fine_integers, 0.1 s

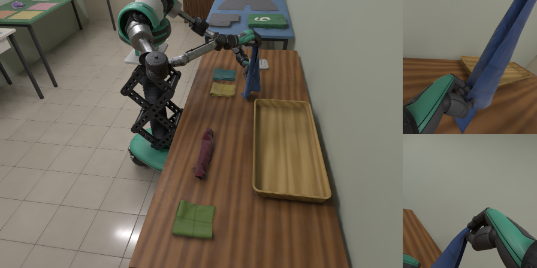R 596 -117 1101, 61 39 -69, 58 37 72, 0, tips 14 46 121, 20 55 125, 4 52 123, -12 51 122, -28 52 109. L 579 -95 869, -17 -80 -57, -98 20 0, 0, tips 16 -45 121, 22 -57 125, 5 -55 123, -13 -53 122, -28 -55 109. Base. Camera 526 -1473 1680, -13 74 -66, 99 14 -3
59567,-11680,110127,12413,22672,9659,0,1445,4649,12108,2041,5537,12493,394,5198,12311,-1214,5098,12191,-2752,5230,10937,57929,-9521,86914,14460,-17694,7511,0,1595,-4525,12071,2171,-5704,12481,464,-5457,12341,-1262,-5260,12193,-2757,-5455,10891,0,0,0

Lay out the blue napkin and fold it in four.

59534,-11672,110160,12460,22635,9644,11,1770,5910,11527,1971,4520,12046,421,5075,12231,-1214,5093,12192,-2742,5274,10938,57980,-9316,87014,14480,-17810,7562,0,1688,-5621,11567,2060,-4614,12063,393,-5260,12225,-1263,-5331,12194,-2749,-5530,10892,1,0,1
